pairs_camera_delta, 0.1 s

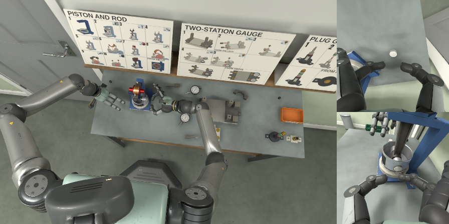R -98 -55 1309, -87 -13 48, 16 -99 2, 20, tips 0 -20 129, 23 102 129, 0 18 131, -23 102 129. L -341 -90 1325, 19 11 97, -79 -57 22, 29, tips 0 24 129, 23 -99 132, 0 -23 131, -23 -100 132. Base. Camera 1307, 0 -27 -96

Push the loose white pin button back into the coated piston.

R: position x=+6 y=-18 z=+8 rotation rx=+3.4 ry=-2.5 rz=-3.4 grip=+1 thumb thumb_x=+0 thumb_y=+0 thumb_z=+0 middle middle_x=+0 middle_y=+0 middle_z=+0 | L: position x=+1 y=+1 z=+2 rotation rx=-0.1 ry=-0.6 rz=-0.3 grip=+1 thumb thumb_x=+0 thumb_y=+0 thumb_z=+0 index index_x=+0 index_y=-3 index_z=-3 middle middle_x=+0 middle_y=+0 middle_z=+0 ring ring_x=+0 ring_y=-3 ring_z=-2 | base forward=+0 left=+0 turn_left=+0.0
